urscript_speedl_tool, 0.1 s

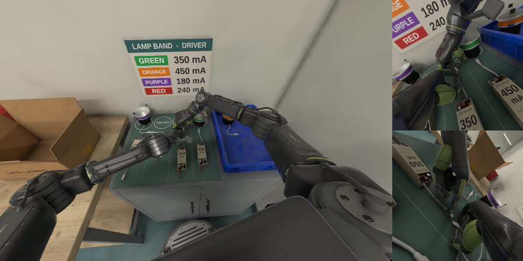R -76 545 491, -10 99 12, -95 -6 -30, 11, tips 17 28 105, 18 65 107, 6 43 75, -10 40 66, -21 39 60. L -80 536 380, 22 97 13, 10 11 -99, 0, tips 33 -78 95, 29 -111 121, 5 -40 64, -10 -38 59, -22 -37 54. Base. Head -20 48. Camera 1444, 0 75 66, 100 0 0

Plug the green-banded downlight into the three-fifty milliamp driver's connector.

speedl(in_tool([0.005, 0.006, -0.002, 0.00, 0.00, 0.00]), a=5) # right
rq_move(224) # right
set_thumb([0.000, 0.000, 0.000]) # right
set_index([0.000, 0.000, 0.000]) # right
set_middle([0.000, 0.000, 0.000]) # right
set_ring([0.000, 0.000, 0.000]) # right
set_little([0.000, 0.000, 0.000]) # right
speedl(in_tool([-0.006, 0.008, 0.023, 0.00, 0.00, 0.00]), a=5) # left
rq_move(255) # left
set_thumb([0.000, 0.000, 0.000]) # left
set_index([0.000, 0.000, 0.000]) # left
set_middle([0.000, 0.000, 0.000]) # left
set_ring([0.000, 0.000, 0.000]) # left
set_little([0.000, 0.000, 0.000]) # left
set_base([0.000, 0.000, 0.00])
set_head([0.00, 0.00])
